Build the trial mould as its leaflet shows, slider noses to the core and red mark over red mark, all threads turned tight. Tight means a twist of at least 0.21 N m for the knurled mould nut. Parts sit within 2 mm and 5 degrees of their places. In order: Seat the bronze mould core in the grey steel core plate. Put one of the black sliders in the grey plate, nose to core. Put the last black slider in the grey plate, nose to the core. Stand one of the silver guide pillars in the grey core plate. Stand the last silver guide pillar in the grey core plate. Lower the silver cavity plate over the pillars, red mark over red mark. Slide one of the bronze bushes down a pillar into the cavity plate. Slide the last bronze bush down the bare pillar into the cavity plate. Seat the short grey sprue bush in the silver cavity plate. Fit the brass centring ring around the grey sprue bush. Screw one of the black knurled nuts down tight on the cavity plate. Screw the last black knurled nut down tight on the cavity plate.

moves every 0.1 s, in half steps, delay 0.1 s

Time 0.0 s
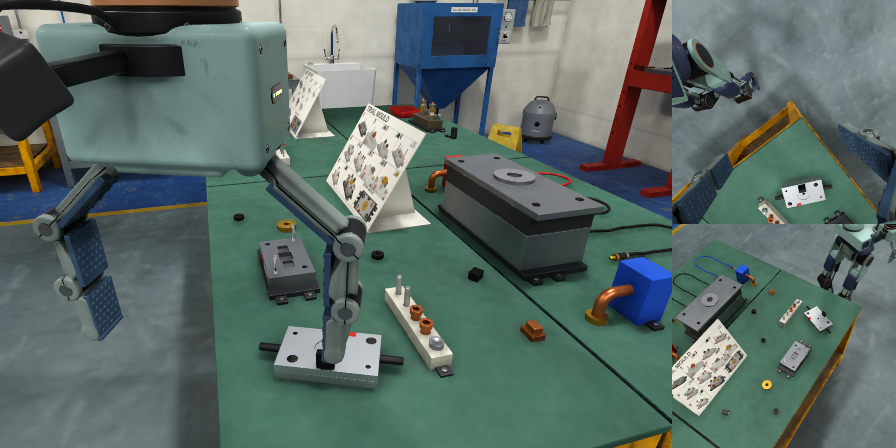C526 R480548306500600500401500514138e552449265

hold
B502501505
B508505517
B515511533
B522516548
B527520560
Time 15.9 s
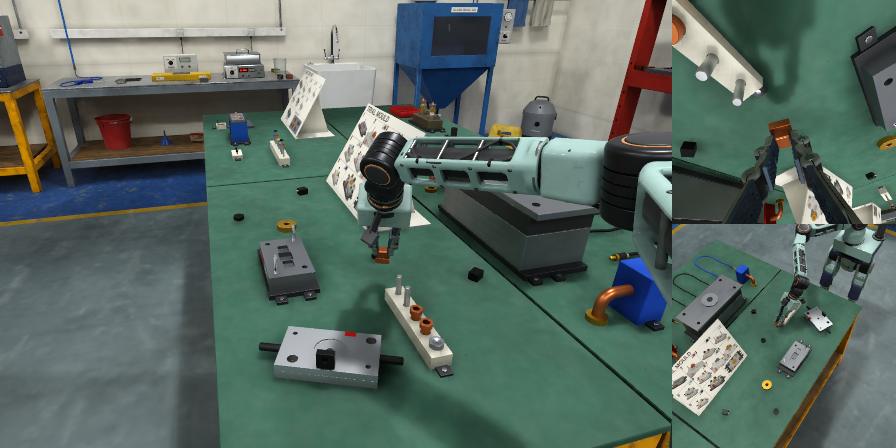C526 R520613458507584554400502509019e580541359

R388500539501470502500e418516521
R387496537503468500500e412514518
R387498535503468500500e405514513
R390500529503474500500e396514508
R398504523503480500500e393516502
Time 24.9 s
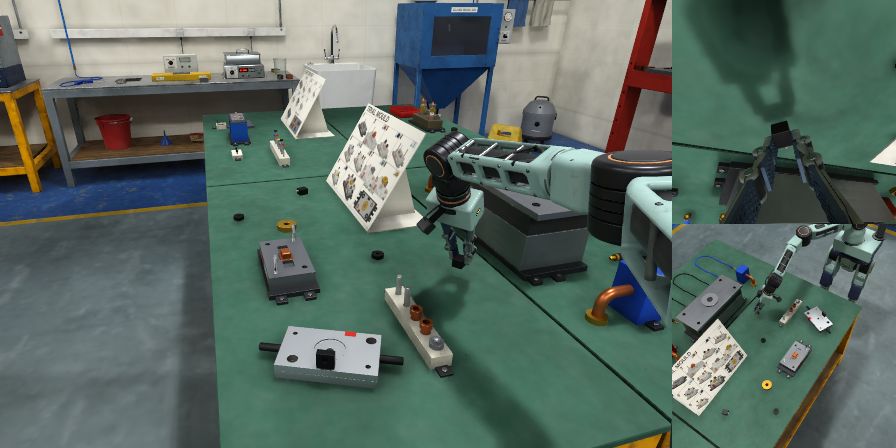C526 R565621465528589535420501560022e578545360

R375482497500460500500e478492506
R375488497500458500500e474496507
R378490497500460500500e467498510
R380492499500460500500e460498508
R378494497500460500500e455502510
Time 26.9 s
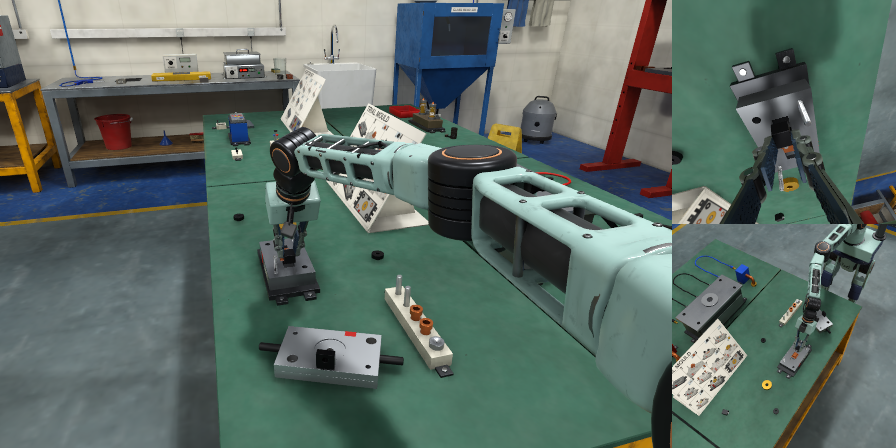C526 R473618463489589544404501473022e535546364

R500500500
R498504501499500498500
R496510501
R496512501
R498510501500498500500
R500510500
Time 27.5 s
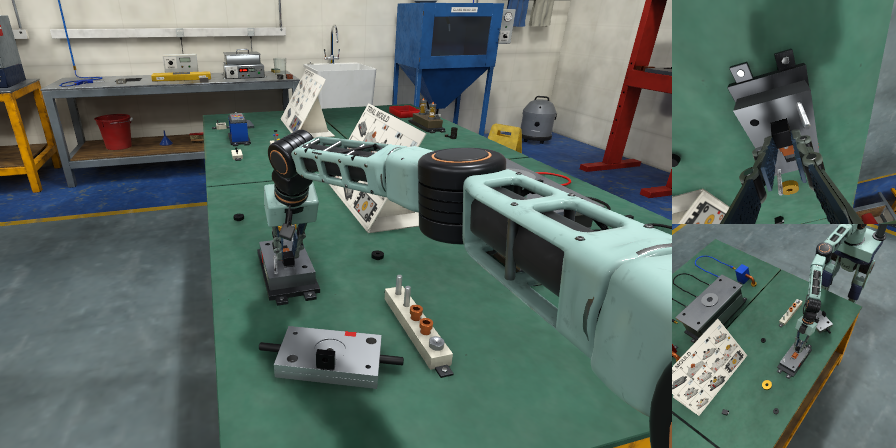C526 R472619464489590543404501473022e532547364

R500510500
R500510500
R500510500
hold
R500502500
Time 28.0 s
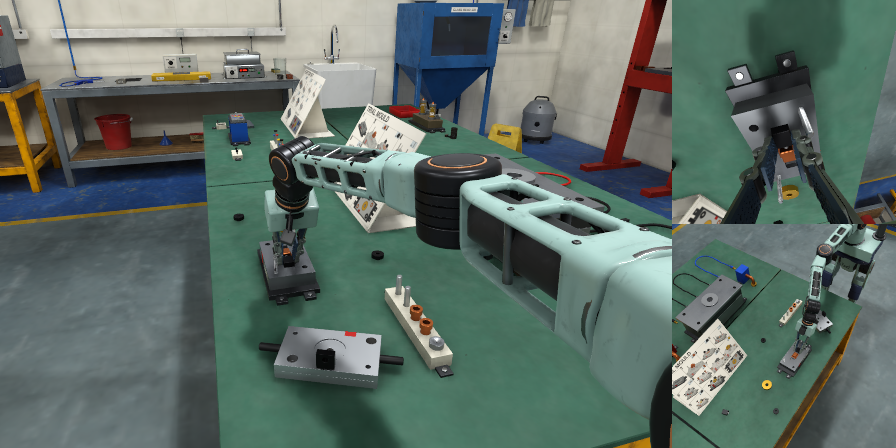C526 R472622464489590543404501472022e531548363

hold
hold
R500502500499500498514
hold
hold
hold
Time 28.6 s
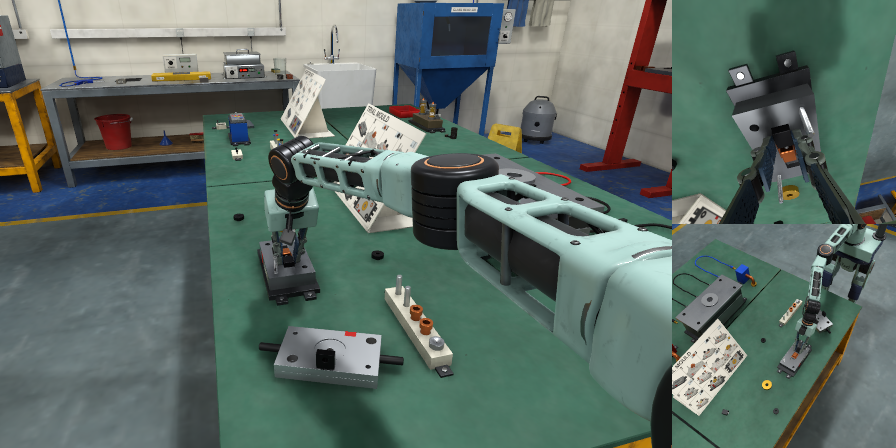C526 R472622464489590542404502472032e530548363

hold
R500502500
R500496500
R500486500
R500468497
R499450490e528480505
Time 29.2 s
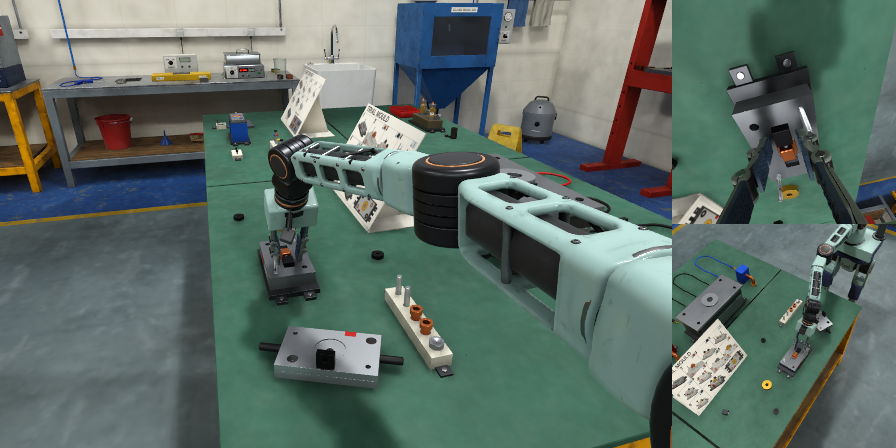C526 R472621464489590542404502472037e531547363

R498438470498500501500
R496432440494496500500
R496440413490494498500e565462507
R492452393486492496500
R491462380483490496500
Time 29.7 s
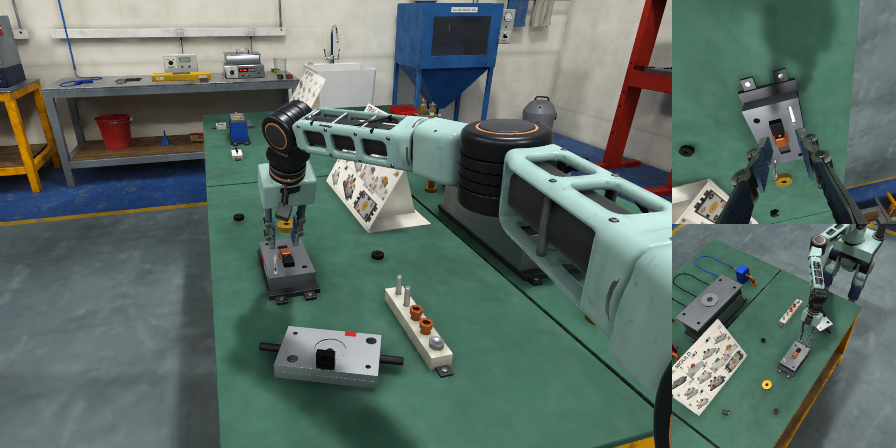C526 R472606451489591539405501470037e545539365

R493474373482490494500e541476499
R493482373483490493500e534484497
R491488370483490493500e524486497
R492490372483490493500e519486497
R493494373482490494500e511488498
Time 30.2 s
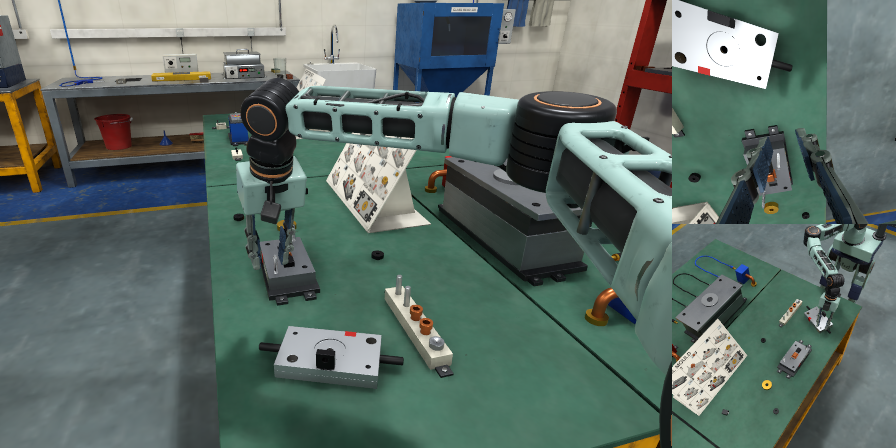C526 R469599418491596527408502462037e557532365

R492500375483490493500e504492499
R493502379483490493500e500498500
R492502393488494495500e497496500
R495504415492496497500e497498500
R496506435e497498500
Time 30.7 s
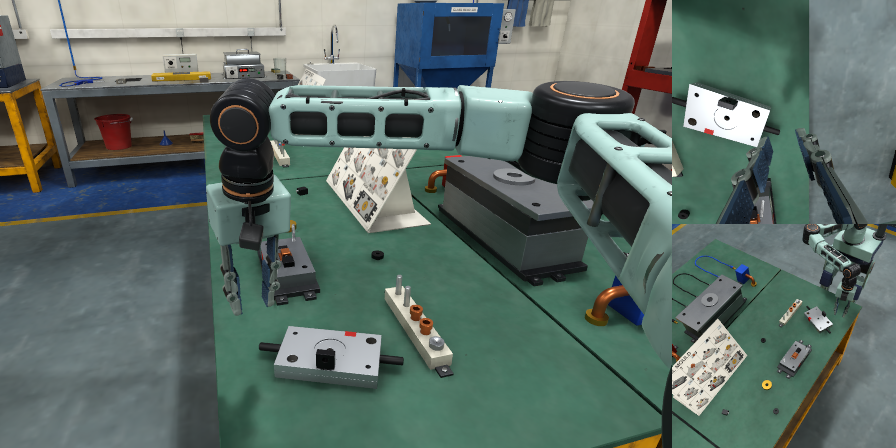C526 R467598386494599515411501454037e559529364

R497506457e496504501
R499504474
R499502490497500500500
hold
R499500498
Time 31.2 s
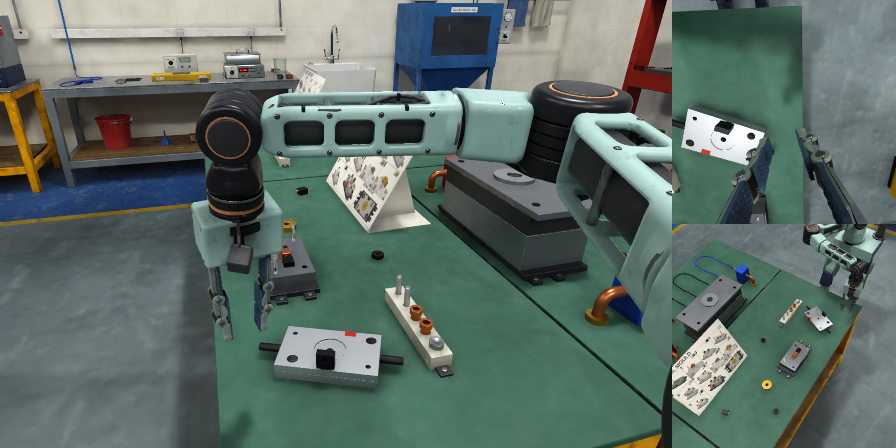C526 R467599375495599513411501453037e559529364

hold
Re500476497
Re495438491
R499500498e491410484
Re483400478
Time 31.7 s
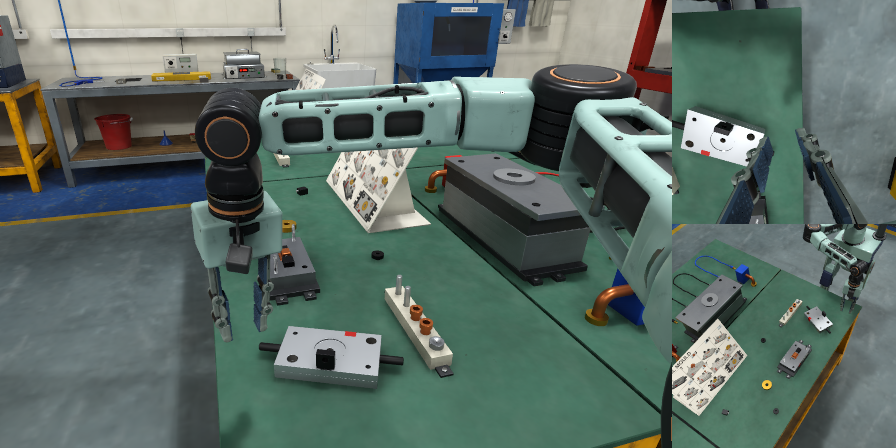C526 R467599375495599512412501453037e558523363

R499500498e479404473
Re472410468
Re469416464
Re463422461
R499500498e459428459
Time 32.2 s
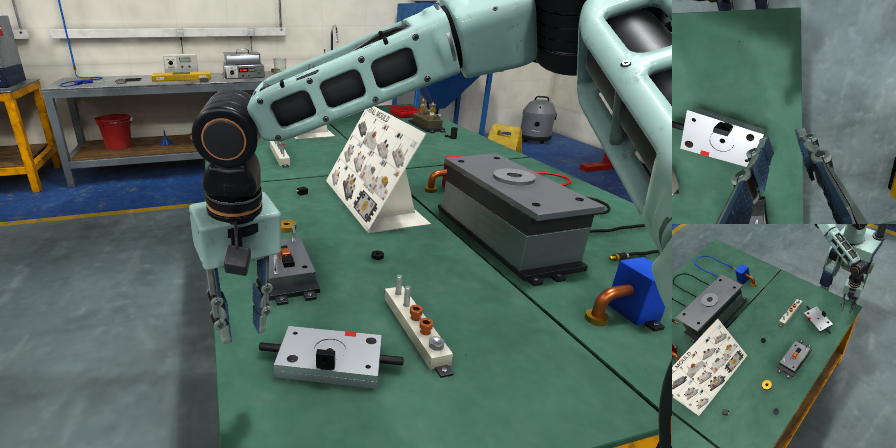C526 R467599375495599512411501454037e551498355

Re458436457
Re455444457
Re456450459
R500500500e453456458
Re455464460
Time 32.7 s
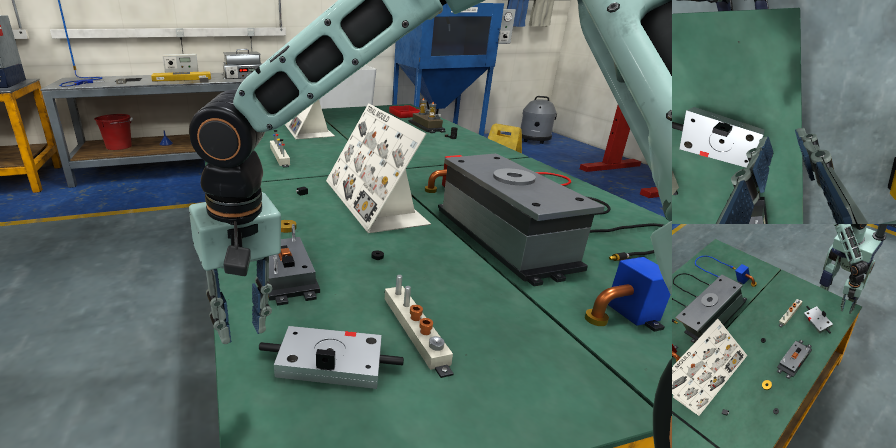C526 R467599375494599512411501454037e540480344

Re455470460
R500500500e455474460
Re456478461
Re459482464
Re465486472
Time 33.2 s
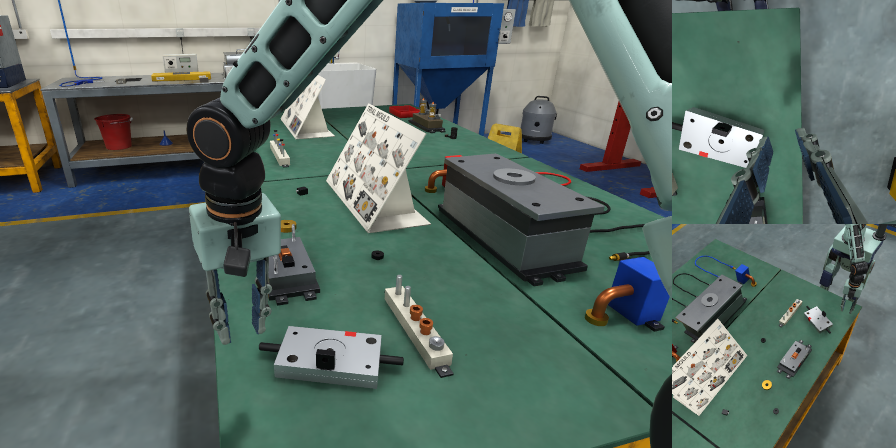C526 R467599375494599512411500454037e528472333

hold
hold
hold
B500501500
B499505500
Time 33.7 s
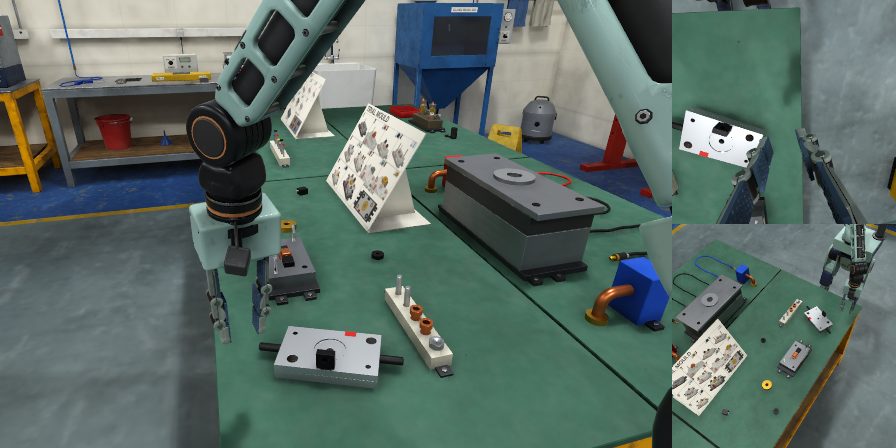C526 R467599375494599512411500454037e523470329

B498510500
B497514500
B496518500
B495523500
B494527501
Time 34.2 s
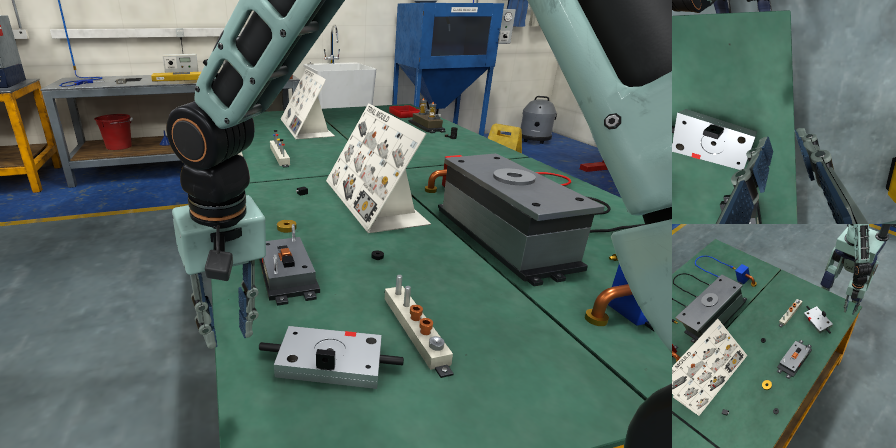C526 R461599373494599512411500454037e518470327

B494530501
B493532500
B493534500
B493536500
B492537501
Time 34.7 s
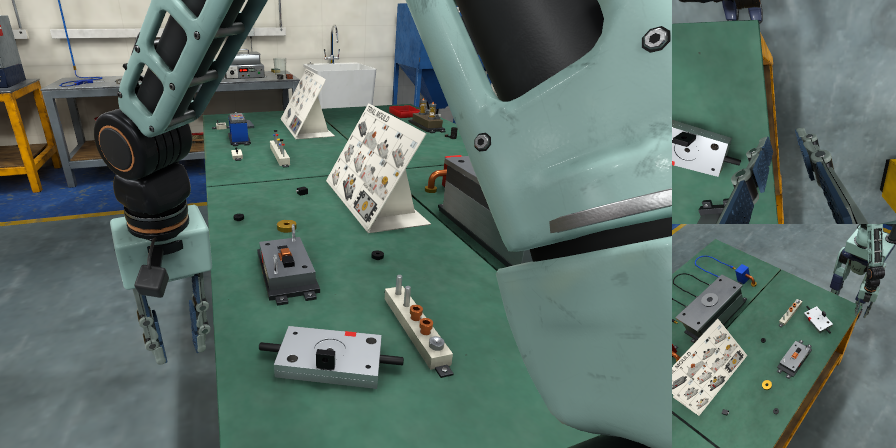C526 R446599365494599512411500454037e503470319

B492537501
B492536500
B493535500
B493534500
B493533501
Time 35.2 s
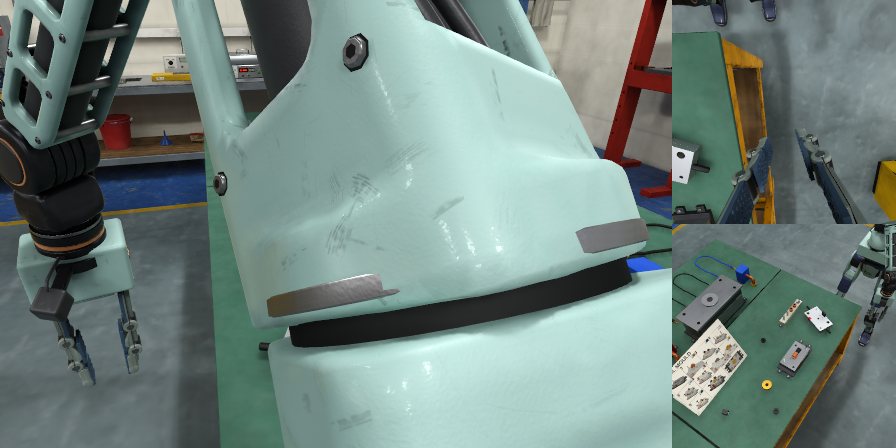C526 R428599355494599512411501454037e485470310

B494529501
B495527500
B495523500
B496519500
R502500499500498500500 B497514500
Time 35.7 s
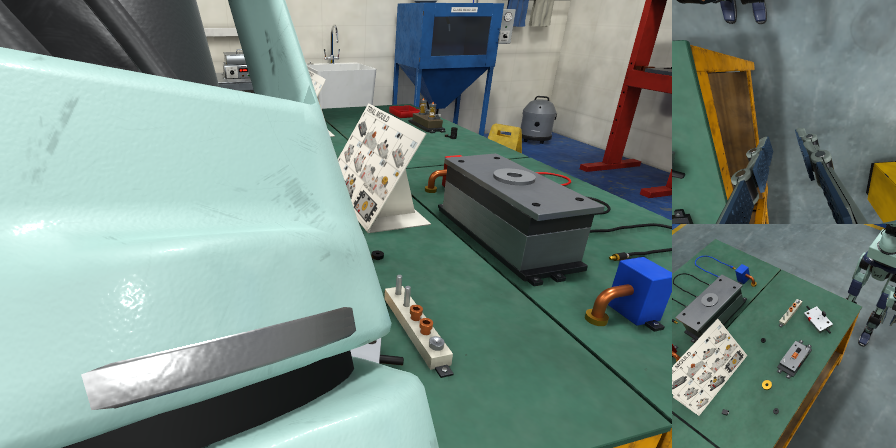C526 R413599348494599512411501454037e470470302

B498510500
R500500500500500500500 B499505500
R500500500
B500502497
B500505492
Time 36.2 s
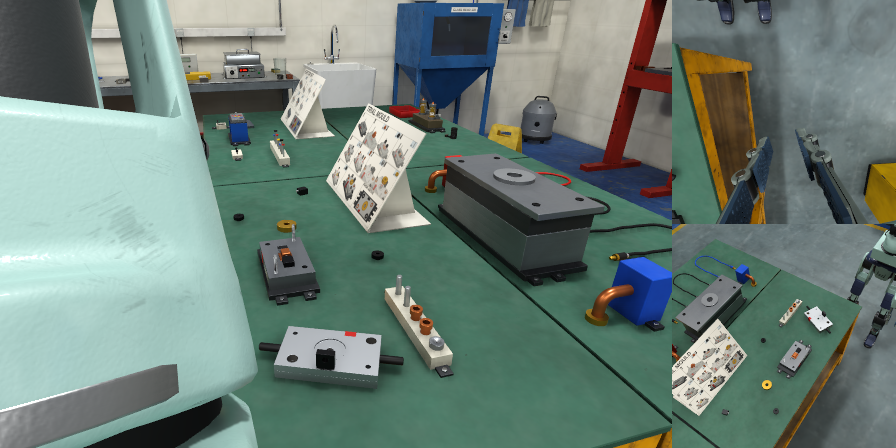C526 R409599346495599512412501453037e466470300

B500508487
B500510484
B500512480
B500515476
B500518472
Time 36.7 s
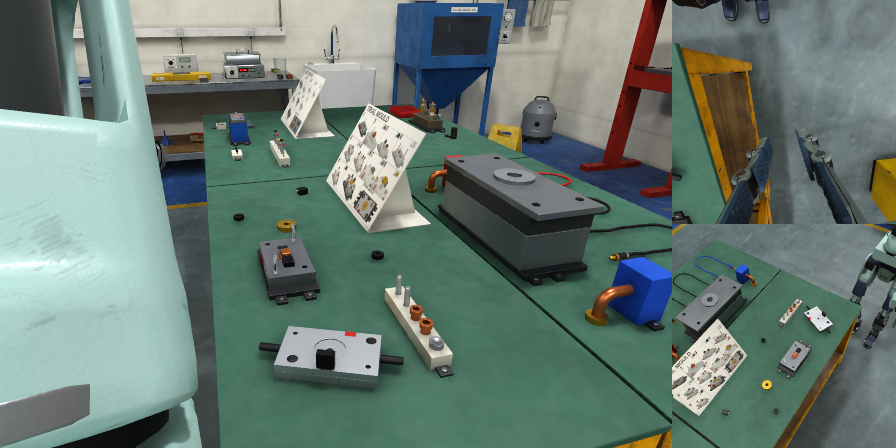C526 R410599349495599512409501458037e465470301

B501520468
B501521465
B501523461
B501526457
B501528454
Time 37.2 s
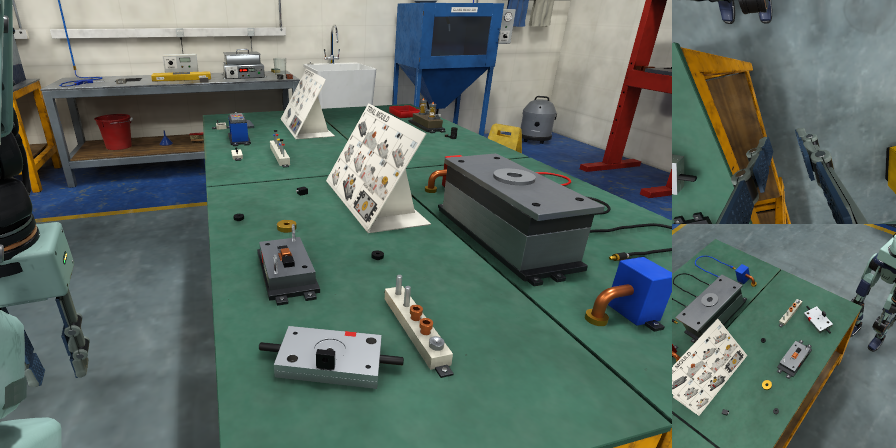C526 R414599356497599513405501469037e462470301

B501529452
B502531449
B502532447
B502534444
B501535442
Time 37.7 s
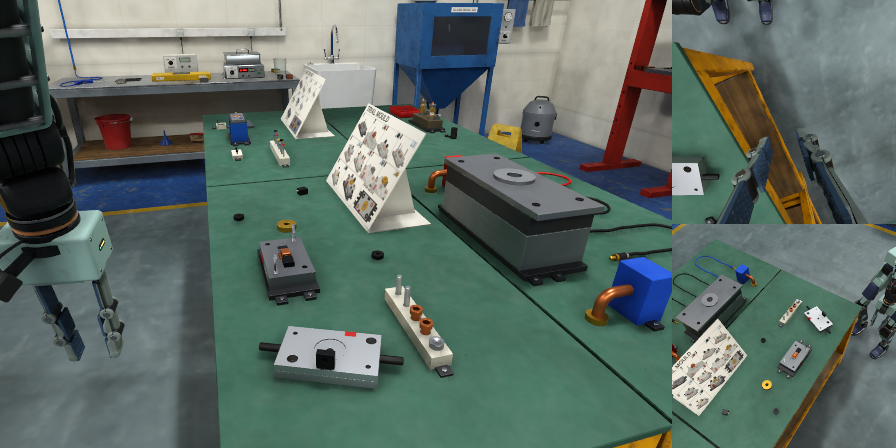C526 R421599366499599513401501488037e458470303

B502536441
B502538438
B502539436
B502539435
B503539436
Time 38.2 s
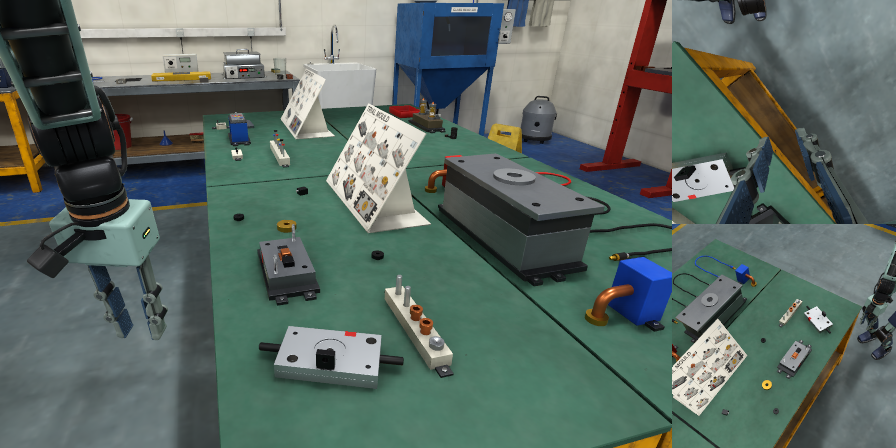C526 R433599376502599513401501511037e454470306

B503539436
B502539436
B502540433
B502540434
B502539436
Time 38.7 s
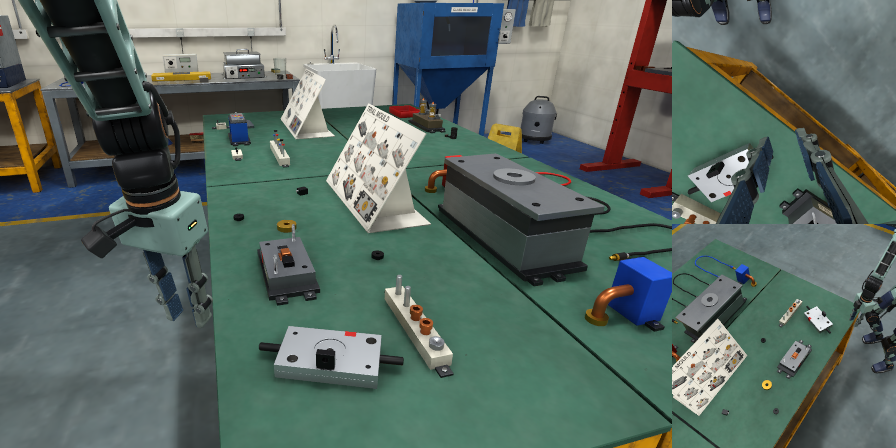C526 R447599383505599512406501535037e450470310

B502538437
B503538438
B503538438
B502537439
B501535441
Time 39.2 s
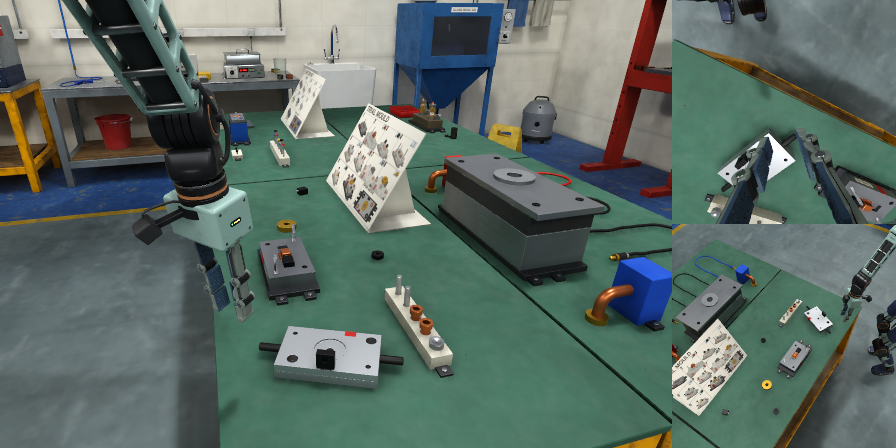C526 R462599387508599511418501557037e448470315

B502534444
B502533446
B502532448
B501530451
B501528454
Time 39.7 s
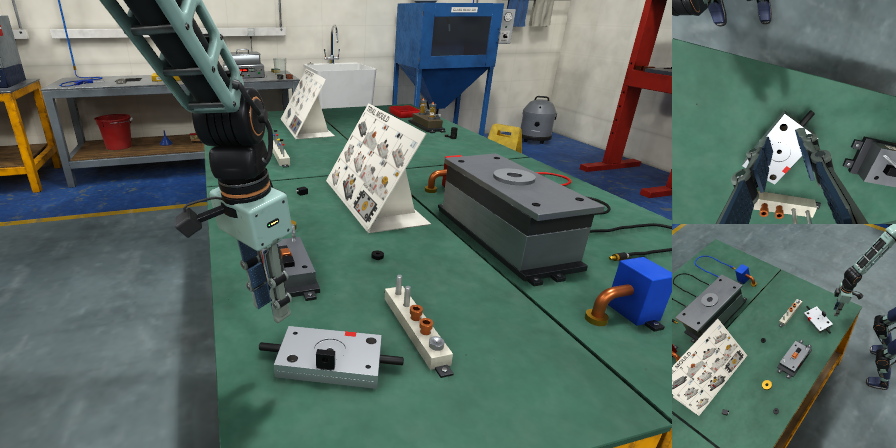C526 R476599387510599509431501573037e447470320

B501526457
B501523461
B501522464
B500520467
B500518471
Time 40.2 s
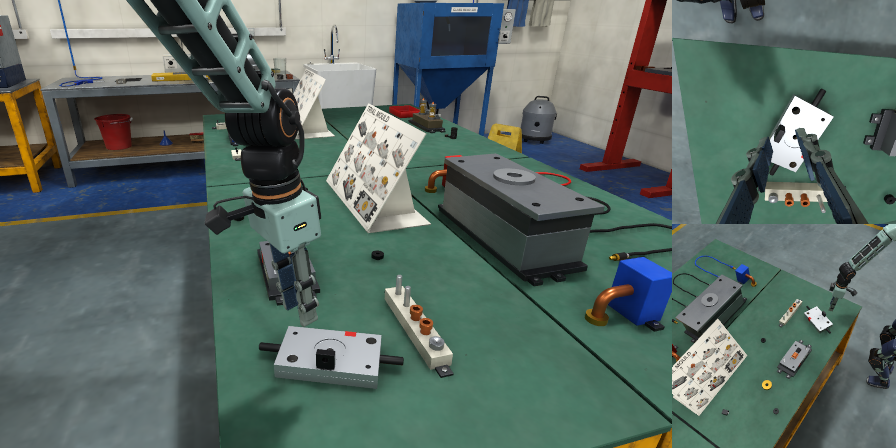C526 R486599385511599507444501583037e447470323

B500515474
B501513478
B500511483
B500508487
B500505491
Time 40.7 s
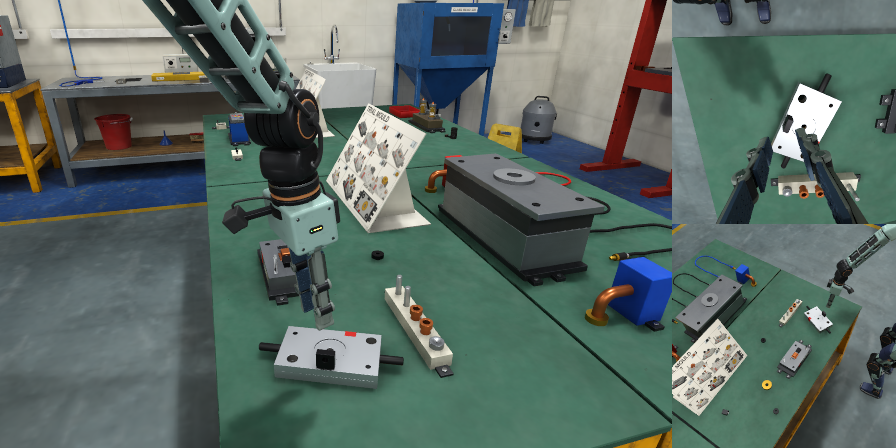C526 R492599383512599506452501588037e447470325

B500503495
hold
hold
hold
hold
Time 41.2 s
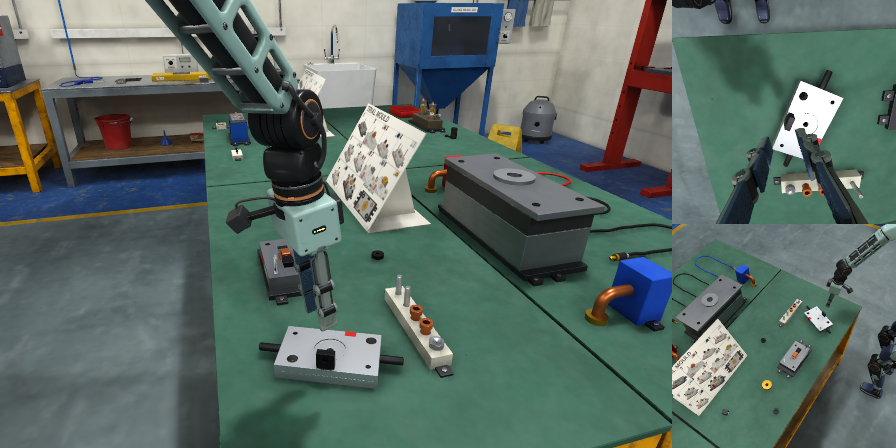C526 R492599383512599506453501588037e447470326

hold
B500502500
B500505500
B500508500
B501510500
B501513500
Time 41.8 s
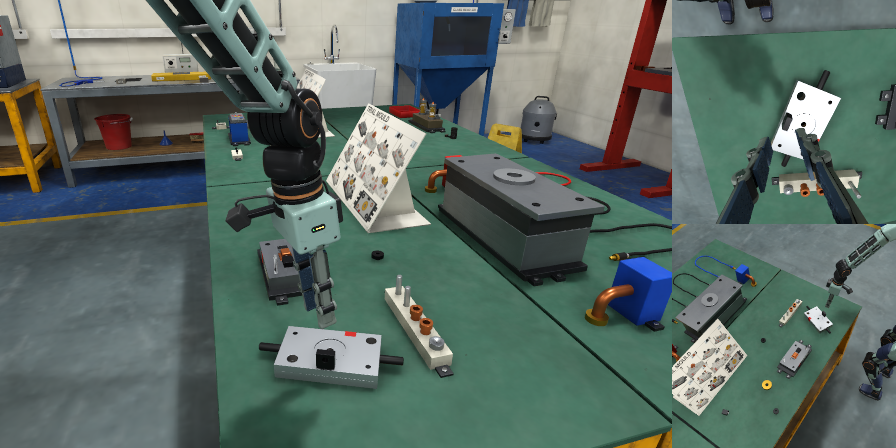C526 R492599384512599506453501588037e446470328

B501516500
B501518500
B501520500
B501522500
B501524500
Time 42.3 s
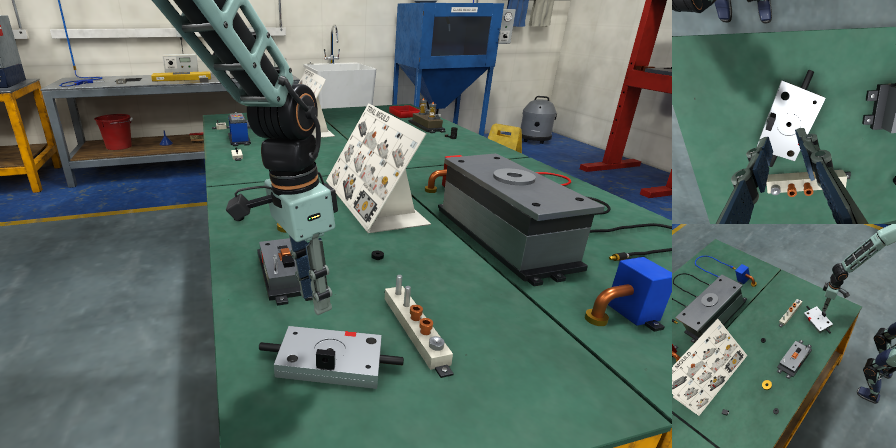C526 R490599393512599506453501588037e444470336

B501526500
B501528499
B502531499
B502532500
B502534500
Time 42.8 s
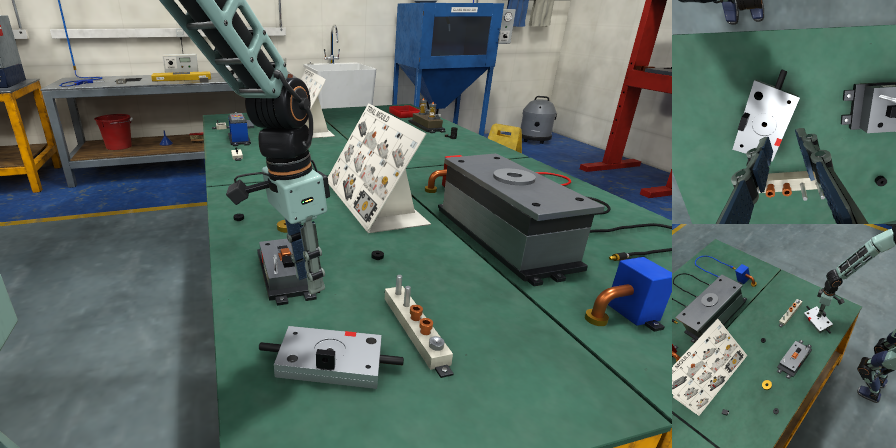C526 R487599407512599506454501589037e441470351

B502535500
B502536500
B502537500
B502538500
B502539500
